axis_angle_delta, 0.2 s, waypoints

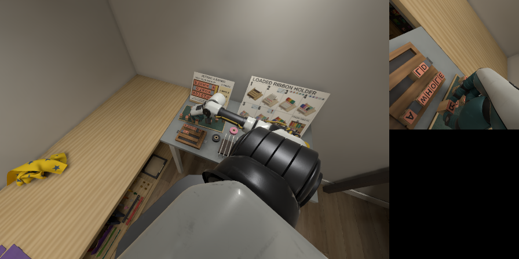R 403 -430 88, 7 -13 -99, 87 49 -1, 7, tips 16 31 124, 16 61 125, 7 45 63, -10 43 56, -22 42 51. Base. Head -44 55. Camera 41 -56 737, 41 -39 -82, -70 -71 0

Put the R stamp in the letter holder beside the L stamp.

position: -0.6 2.0 -0.1; rotation: 0.02 0.02 1.00 22.1; gripper: 0.0; thumb: 0.2 1.6 -0.5; index: 0.2 -1.5 -0.5; middle: 0.0 0.0 0.0; ring: 0.0 -0.1 0.0; little: 0.1 0.0 0.0
base: 0.0 0.0 0.0
head: 0.2 0.0
